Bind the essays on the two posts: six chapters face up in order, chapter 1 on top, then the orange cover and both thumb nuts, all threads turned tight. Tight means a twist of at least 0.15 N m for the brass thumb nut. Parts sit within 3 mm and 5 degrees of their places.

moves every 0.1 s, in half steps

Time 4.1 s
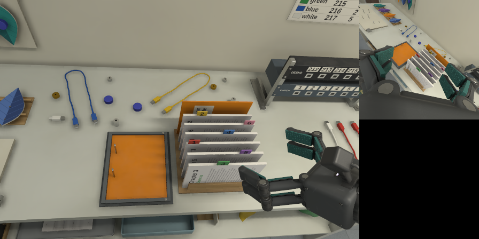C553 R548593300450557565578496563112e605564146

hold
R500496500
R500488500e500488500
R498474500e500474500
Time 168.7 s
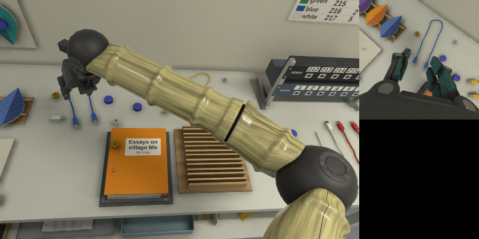C553 R439637374460585535583518553050e564592290

R432554562531476512500
R435562558531476510500
R441568554529476510500
R445572548529474510500
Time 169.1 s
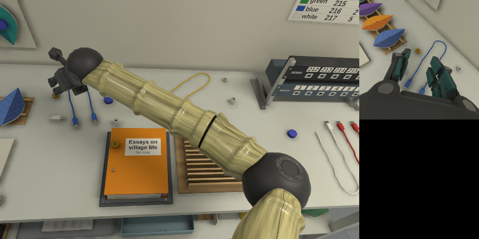C553 R425650387447573543571510570050e555605294

R452572539527476508500e462578502
R462568530524480507500
R471552520518486505500
R483534513510490503500
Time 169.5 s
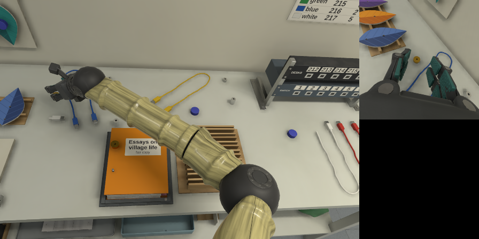C553 R417662394437564545560502580050e548619294

hold
R498506500502498502500
hold
hold
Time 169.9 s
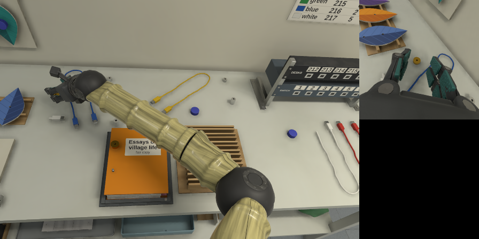C553 R415664395435561545557500582050e547621294

hold
hold
hold
R500502498
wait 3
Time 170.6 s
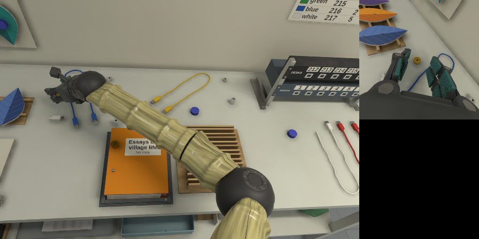C553 R415665395435561545557500582050e547621294

R494506504
R487514509
R477522515
R471526518500500498495
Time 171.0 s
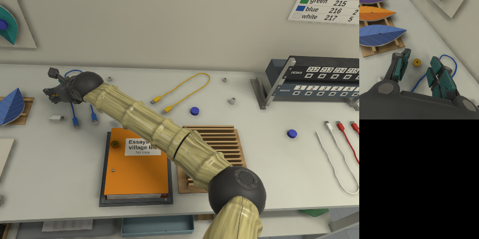C553 R412668397435561545557500582050e543622295

R473526518
R475522516500500500495
R483518513
R485514509
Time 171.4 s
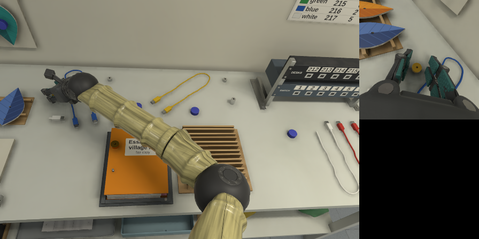C553 R407673400435561544557500582043e536624297

hold
hold
hold
hold
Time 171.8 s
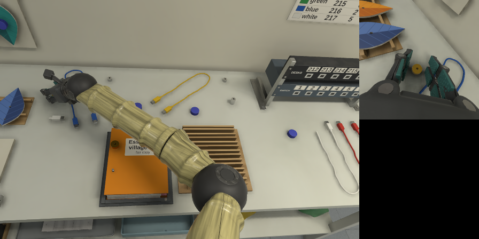C553 R406673401435561545557500582042e535625297

R500500500500500500460
R500500500500500500460
R500500500500500500461
hold
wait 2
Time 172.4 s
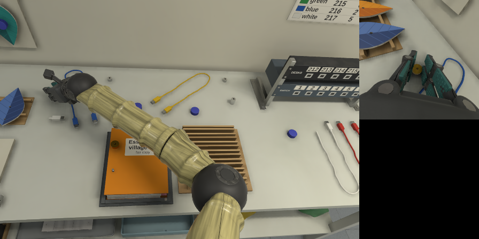C553 R406673401435561545557500582022e535625297

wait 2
R500490500
R500476500
R502452498
R504432494e514470505
